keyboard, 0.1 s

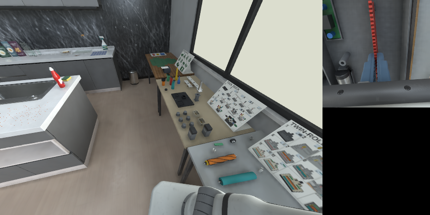R 444 691 -110, -1 100 4, -97 0 -23, 3. Base. Camera 735, 0 66 75, 100 0 0

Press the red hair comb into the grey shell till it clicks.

> f1 x3
